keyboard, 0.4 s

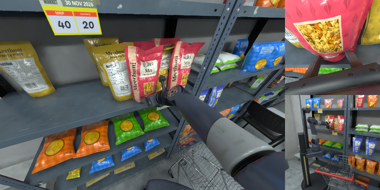R 30 343 419, -46 57 68, 83 0 56, 66. Base. Head 13 38. Camera 1613, 0 61 79, 100 0 0

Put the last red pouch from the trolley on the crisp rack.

> w1 k1 q6
